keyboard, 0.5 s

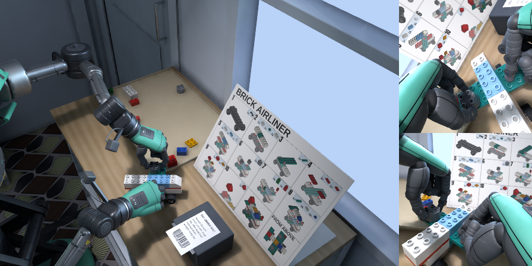R -132 813 626, 7 75 65, 89 -34 30, 0, tips 21 44 80, 17 47 124, 6 44 75, -10 40 66, -22 39 60. L -129 807 708, -2 100 0, -100 -2 -1, 16, tips 15 -25 124, 15 -66 125, 6 -45 62, -10 -42 56, -22 -41 51. Base. Camera 1717, 0 69 72, 100 0 0

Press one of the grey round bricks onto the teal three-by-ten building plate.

R> a1 f3 L> f1 s1 x15 thumb 0 -3 -1 index 1 3 -1 ring 0 -1 -1
